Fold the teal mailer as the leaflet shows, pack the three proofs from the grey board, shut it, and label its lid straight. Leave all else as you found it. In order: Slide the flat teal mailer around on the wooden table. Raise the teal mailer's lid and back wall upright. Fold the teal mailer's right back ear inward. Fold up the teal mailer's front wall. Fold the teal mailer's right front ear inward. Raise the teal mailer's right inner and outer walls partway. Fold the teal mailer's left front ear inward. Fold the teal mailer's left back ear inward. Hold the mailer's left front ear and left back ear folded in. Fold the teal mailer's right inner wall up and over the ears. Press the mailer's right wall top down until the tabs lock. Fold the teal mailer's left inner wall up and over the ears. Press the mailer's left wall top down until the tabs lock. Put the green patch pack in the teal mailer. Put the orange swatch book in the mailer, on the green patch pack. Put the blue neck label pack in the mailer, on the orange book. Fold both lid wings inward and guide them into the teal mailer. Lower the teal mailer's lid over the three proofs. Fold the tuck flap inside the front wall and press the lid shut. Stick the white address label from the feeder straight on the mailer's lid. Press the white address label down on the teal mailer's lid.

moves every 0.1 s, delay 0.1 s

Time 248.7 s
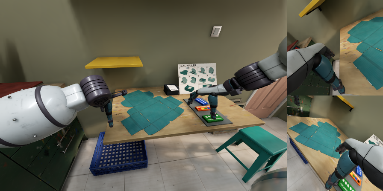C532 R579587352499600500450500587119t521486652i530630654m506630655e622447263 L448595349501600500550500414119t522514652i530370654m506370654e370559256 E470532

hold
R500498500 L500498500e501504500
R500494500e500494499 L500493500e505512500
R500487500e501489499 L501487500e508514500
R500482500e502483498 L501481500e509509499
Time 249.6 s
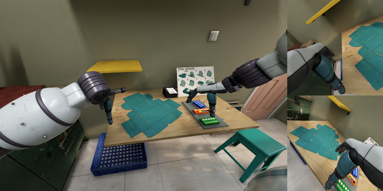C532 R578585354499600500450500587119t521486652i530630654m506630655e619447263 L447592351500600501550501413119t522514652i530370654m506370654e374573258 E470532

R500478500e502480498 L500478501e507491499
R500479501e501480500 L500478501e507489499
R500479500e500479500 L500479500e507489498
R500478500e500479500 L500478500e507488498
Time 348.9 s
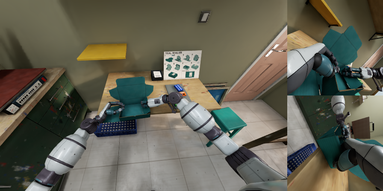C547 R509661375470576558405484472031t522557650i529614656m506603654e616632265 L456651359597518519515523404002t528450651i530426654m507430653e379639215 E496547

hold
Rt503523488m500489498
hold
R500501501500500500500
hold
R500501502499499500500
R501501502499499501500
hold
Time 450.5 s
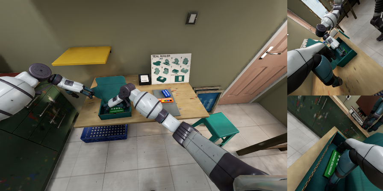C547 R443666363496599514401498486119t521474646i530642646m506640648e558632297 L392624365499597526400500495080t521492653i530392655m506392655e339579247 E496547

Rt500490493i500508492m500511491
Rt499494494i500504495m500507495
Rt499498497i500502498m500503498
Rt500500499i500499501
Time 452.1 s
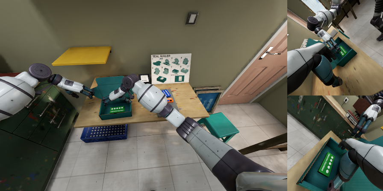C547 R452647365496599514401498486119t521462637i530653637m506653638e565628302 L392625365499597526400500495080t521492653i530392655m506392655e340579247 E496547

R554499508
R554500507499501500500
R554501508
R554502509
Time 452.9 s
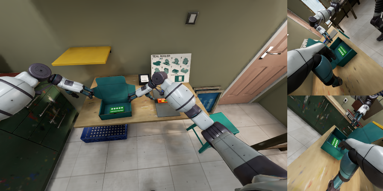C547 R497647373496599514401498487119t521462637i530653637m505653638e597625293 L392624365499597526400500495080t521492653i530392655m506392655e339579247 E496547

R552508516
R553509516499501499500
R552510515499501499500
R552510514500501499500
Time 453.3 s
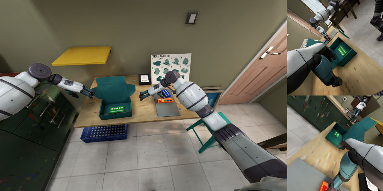C547 R520651380496599514401498489119t521462637i530653637m505653638e608622289 L392624365499597526400500495080t521492653i530392655m506392655e339579247 E496547

R552511514
R552511514500501500500
R540508511
R520504505
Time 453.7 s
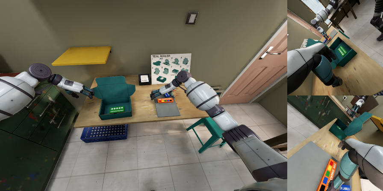C547 R540655385496599514401498490119t521462637i530653637m505653638e617618286 L392624365499597526400500495080t521492653i530392655m506392655e339579247 E496547

hold
hold
hold
hold
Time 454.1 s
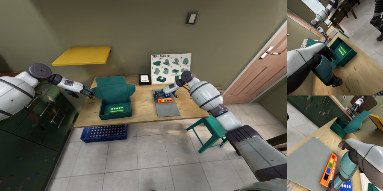C547 R548656387496599513400498491119t521462637i530653637m505653638e618617285 L392624365499597526400500495080t521492653i530392655m506392655e339579247 E496547

R501515504t500502502i500499501m500498501
R502528507t500506504i500496504m500495504
R501528505t500510506i500492507m500492507
R501518503t500510506i500490508m500496504
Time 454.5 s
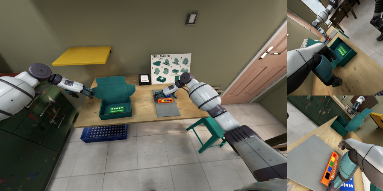C547 R548662389496599513400498491119t521464638i530652638m505651640e616619286 L392624365499597526400500495080t521492653i530392655m506392655e339579247 E496547

R500510500i500494504m500495504
R500505499t500501502i500499500m500499500
Rt500495498i500499500m500498501
Rt500499499i500497501m500497500
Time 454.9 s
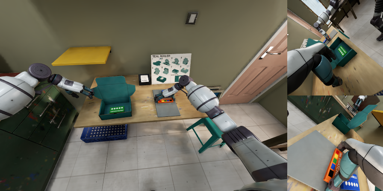C547 R548667389497599513400498491119t521472644i530643645m505645645e615620285 L392624365499597526400500495080t521492653i530392655m506392655e339579247 E496547

Rt501502501i500495503m500496502
R500501500t501505502i500495503m500496502
Rt501506502i500494503m500496503
R500500500t500506502i500494503m500496502
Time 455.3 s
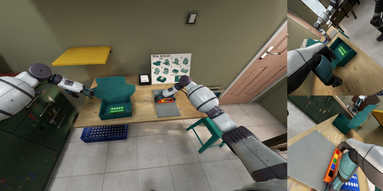C547 R548667389497599514400498491119t521471643i529641646m506641646e615620285 L392624365499597526400500495080t521492653i530392655m506392655e339579247 E496547

R500499500t500506502i500494503m500497502
R500499500t500505502m500497502
R501499501t500504501i500495502
R501499501t500504501i500496502m500498501
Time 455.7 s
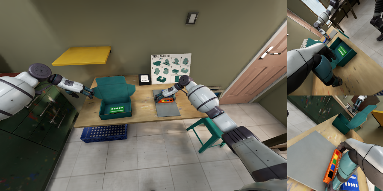C547 R548667389497599513400498491119t521477645i529636649m506637649e615620285 L392625365499597526400500495080t521492653i530392655m506392655e339579247 E496547

R500498500t500504501i500496502m500498501
R499492500i500495502
R498486500t500503502i500494503m500498502
R493480498m500497502
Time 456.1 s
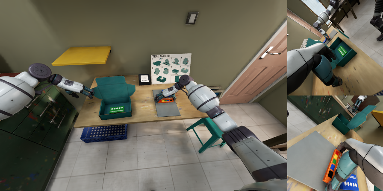C547 R548665389497599513400498491119t522479646i530636649m506636650e615619285 L392624365499597526400500495080t521492653i530392655m506392655e339579247 E496547

R485478494t499504502i500493503
R471477491t499505502m500496501
R459478487500499500500
R453479485
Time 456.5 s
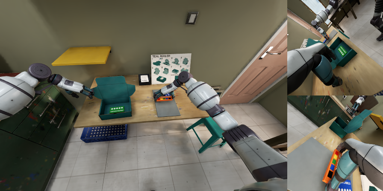C547 R541656387497599514400498491119t522479647i530636650m506635652e615619287 L392624365499597526400500495080t521492653i530392655m506392655e339579247 E496547

R452480485500499500500
R451482485500499500500
R450485484
R450489484500499501500
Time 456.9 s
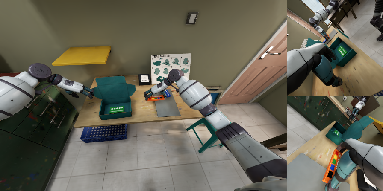C547 R521648380497599514401499490119t521479647i530636650m506635652e608620290 L392624365499597526400500495080t521492653i530392655m506392655e339579247 E496547

R448492483500498501500
R447494483
R448495484500498500500
R448498486
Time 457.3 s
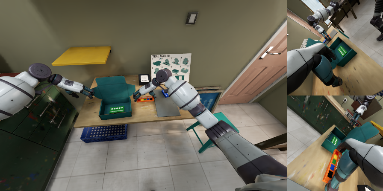C547 R499644373497599514401498488119t521479647i530636650m506635652e598623295 L392624365499597526400500495080t521492653i530392655m506392655e339579247 E496547

R447499489e463508509
R446500491500499501500
R445500491
R446500491
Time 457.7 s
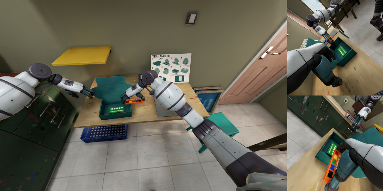C547 R476643368497599513401499486119t521479647i530636650m506635652e582626299 L392624365499597526400500495080t521492653i530392655m506392655e339579247 E496547

R447502491500499500500
R450507493
R455514494
R468524495
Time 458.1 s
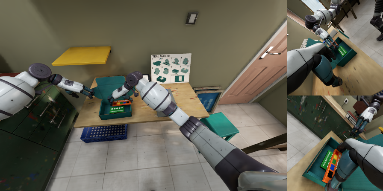C547 R453645365497599513401499485119t521479647i530636650m506635652e566626303 L392624365499597526400500495080t521492653i530392655m506392655e339579247 E496547

R481530497
R492531498
R498527499
R501521500
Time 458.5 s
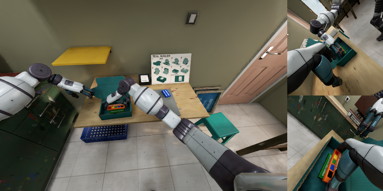C547 R443656363497599513401499485119t521479647i530636650m506635652e558629301 L392624365499597526400500495080t521492653i530392655m506392655e340579247 E496547

R501516499
R500508500
hold
hold
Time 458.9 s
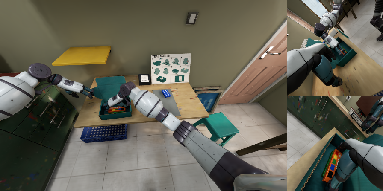C547 R443663363496599513401498485119t521479647i530636650m506635652e558631298 L392624365499597526400500495080t521492653i530392655m506392655e339579247 E496547

hold
Rt500502500i500496501m500498500
Rt500499500i500499500m500499500
Ri500501500m500501500
Rt500499499i500501499m500501499
R500500500i500501499m500502499
Rt499499499i500501499m500502499
Rt506494497i500506497m500505497
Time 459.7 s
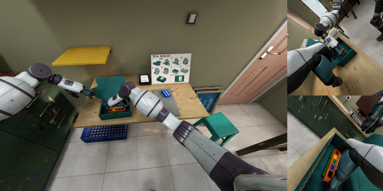C547 R443663363496599513401498485119t522477646i530637649m506637651e559631298 L392624365499597526400500495080t521492653i530392655m506392655e339579247 E496547

Rt499494497i500506496m500506496
Rt499497498
hold
Rm500501499
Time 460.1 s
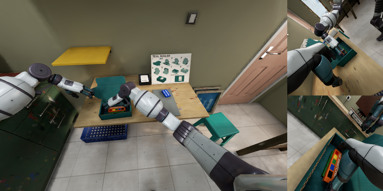C547 R443663363496599513401498485119t522472644i530643645m506643647e558631298 L392624365499597526400500495080t521492653i530392655m506392655e339579247 E496547

R500499500
R500497500
R500493500
R500489500
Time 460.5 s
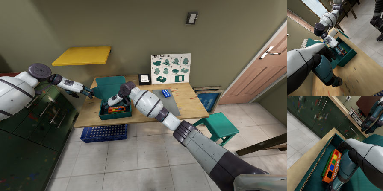C547 R443662363496599513401498485119t521472644i530644645m506644646e559631299 L392624365499597526400500495080t521492653i530392655m506392655e339579247 E496547

R500486500
R500488500
hold
hold
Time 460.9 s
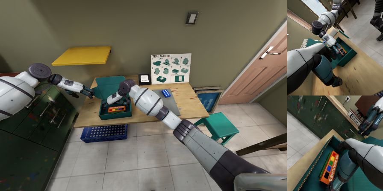C547 R443657363496599514401498485119t521472644i530644645m506644646e559630300 L392624365499597526400500495080t521492653i530392655m506392655e339579247 E496547

R500500500
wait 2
R504482500t500502501i500498501m500499501
R511466501t500505504i500495504m500495504
R522463504t500508506i500491506m500492506
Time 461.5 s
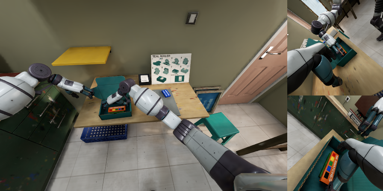C547 R444655363497599513401499485119t521473644i530643645m506643646e559629301 L392625365499597526400500495080t521492653i530392655m506392655e339579247 E496547

R534474504499499500500t500511506i500489506m500490506
R544485506t500509504i500489506m500489505
R550493508499499500500t500509503i500489504m500489503
R553499509t500509503i500489503m500489502
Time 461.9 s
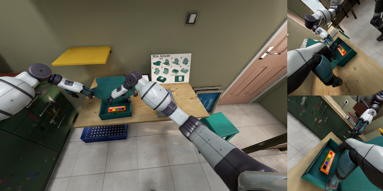C547 R457642365496599513401498484119t521483650i530632652m506633653e569626303 L392624365499597526400500495080t521492653i530392655m506392655e339579247 E496547

R553500509498498499500t500510502i500491501m500489500e534498492
R553500509t500508501i500492500m500489500
R552500510498498499500i500492500m500489500
R552502512498498499500t500505500i500495500m500495500
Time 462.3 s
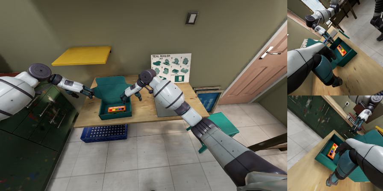C547 R480642368496599512402498482104t521495653i530619655m506619654e584625300 L392624365499597526400500495080t521492653i530392655m506392655e339579247 E496547

R552504513497497499500t500505500i500495500m500496500
R551506516497496499500t500505500i500496500m500498500
R550506518497496499500t500504500
R548507521497497499500t500504500
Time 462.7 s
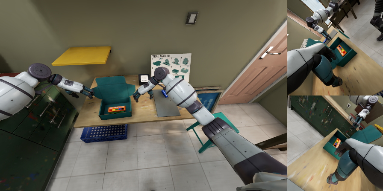C547 R502643374496600508403498477091t521501653i530612655m506612655e597621298 L392624365499597526400500495080t521492653i530392655m506392655e339579247 E496547

R546507524497497499500t500502500i500498500m500499500
R543508528498497499500t500506500i500496500m500497499
R541510531498498498500t500502500i501500500m500499500
R540510534498498498500t500501500i500501500m500501500
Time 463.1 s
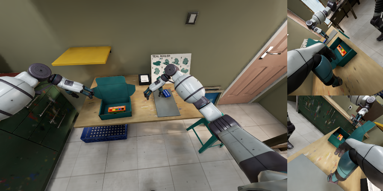C547 R522646384496600504404498473085t521504653i530609655m506610654e602616300 L392624365499597526400500495080t521492653i530392655m506392655e339579247 E496547

R540509535499498499500i500502500
R540510535499498499500m500501500
R540511534499498499500
R539510534499498498500
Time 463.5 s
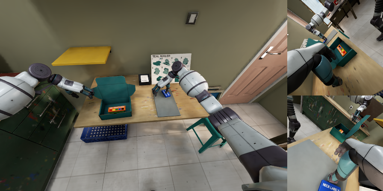C547 R540651399497600501405497470084t521506653i530610655m506611654e601608307 L392624365499597526400500495080t521492653i530392655m506392655e339579247 E496547

R536509532499498498500
R522505520
hold
hold
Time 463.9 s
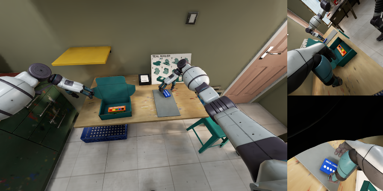C547 R554654411497600499406497467084t521506653i530610655m506611654e596599316 L392624365499597526400500495080t521492653i530392655m506392655e339579247 E496547

R499499500
R500502501t500501500i500499500m500498500
R501515504t500505500i500495500m500495500
R501526506t500508500i500492500m500491500
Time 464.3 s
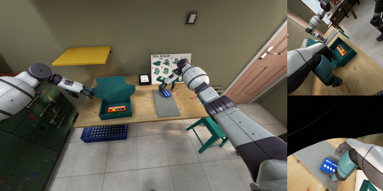C547 R554655411498600500405498467084t521506653i530610655m506611654e595599316 L392624365499597526400500495080t521492653i530392655m506392655e339579247 E496547

R501526504t500509500i500495500m500495500
R501517502t500504500i500495500m500495500
R500509500t500503500i500496500m500496500
R500505499500499500500t500501500i500498500m500499500
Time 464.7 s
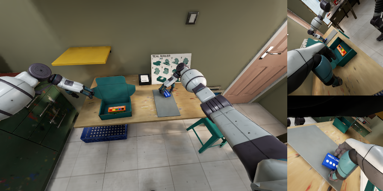C547 R554664413498600499405498467069t522514653i530603655m506603654e591599317 L392624365499597526400500495080t521492653i530392655m506392655e340579247 E496547

Rt500505500i500497500m500498500
Rt501510499i500495499m500497499
Ri500494499
Rt500511500i500495500m500496500
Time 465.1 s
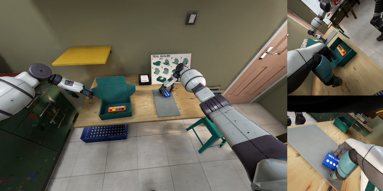C547 R555664413499600500406499467064t522515653i530599655m506600654e591599318 L392625365499597526400500495080t521492653i530392655m506392655e340579247 E496547

Rt500500501i500503501m500501501
Rt499498501
Rt500497500
Rt500501500i500497500m500498500
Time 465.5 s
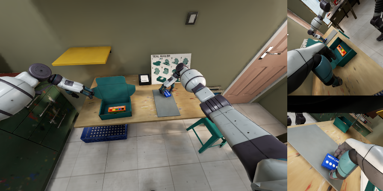C547 R554664413499600500406499467060t522518654i530598655m506599655e591599318 L392624365499597526400500495080t521492653i530392655m506392655e339579247 E496547

R501503500t500505500i500495500m500495500
R501501500m500495500
Rt500505500i500494500m500495500
R500500499t500505500i500494500m500495500
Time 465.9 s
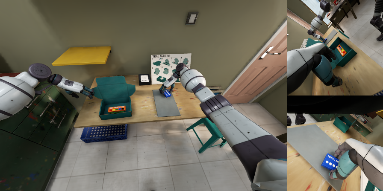C547 R555664413499600500406499467056t522519654i530595655m506595655e591599318 L392624365499597526400500495080t521492653i530392655m506392655e339579247 E496547

R499499499t499500500m500495500
R500498500t500504499i500498499m500500499
R500493500t500508499i500497499m500500499
R499487499t501512498i500496499m500500499
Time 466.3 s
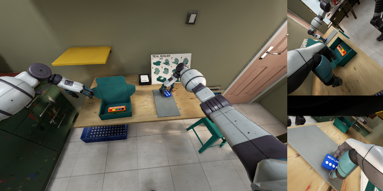C547 R554664413498600499406498467052t521518654i530591655m506591655e591599318 L392624365499597526400500495080t521492653i530392655m506392655e339579247 E496547

R493483494500501500500t501510499m500498500
R486481487t501510499i500493499m500496500
R476482478500501500500
R468483471500502500500m500496499e516518480
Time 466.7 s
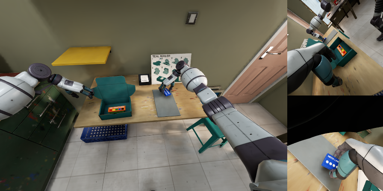C547 R551657410498600500405498467050t522521653i530592655m506593655e594601315 L392624365499597526400500495080t521492653i530392655m506392655e339579247 E496547

R462486466
R460487465499502501500
R459488465499503501500
R460487465
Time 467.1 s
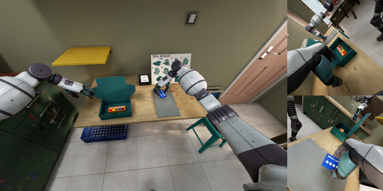C547 R536650397499600500405499470050t522521653i530591655m506592654e600609307 L392624365499597526400500495080t521492653i530392655m506392655e339579247 E496547

R459487466499502501500
R458488468499502501500
R455491472499502501500
R452492477500503501500
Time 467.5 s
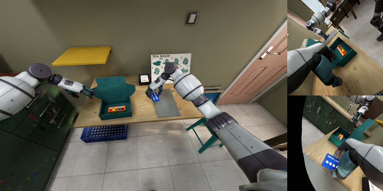C547 R519645382499600500404499473050t522521653i530591655m506592654e600616301 L392624365499597526400500495080t521492653i530392655m506392655e339579247 E496547

R449494481500503501500
R448495483500503501500
R448497485499503501500
R448498487
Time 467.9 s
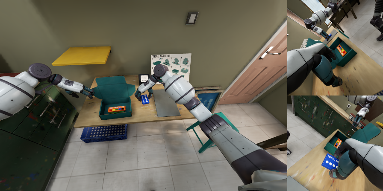C547 R498642373499600500403499478050t522521653i530591655m506592654e591620302 L392624365499597526400500495080t521492653i530392655m506392655e339579247 E496547

R447499489500502500500
R446500490
R446500491500502501500
R447501492500502501500
